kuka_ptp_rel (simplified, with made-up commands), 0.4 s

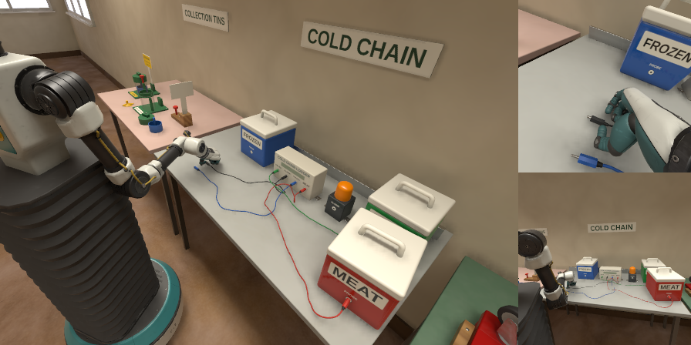R joints 7 8 88 6 -52 37, 515 -270 16, 18 33 -93, 88 -48 0, 14, tips 18 26 106, 17 67 108, 6 44 74, -10 40 66, -22 39 59. Torso joints 447. Base. Camera -432 -852 771, 76 25 -60, 34 -94 4

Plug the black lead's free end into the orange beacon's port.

PTP_REL {A1 0.76, A2 -0.83, A3 -4.18, A4 -0.51, A5 3.41, A6 -0.50}
GRIP(14.4)
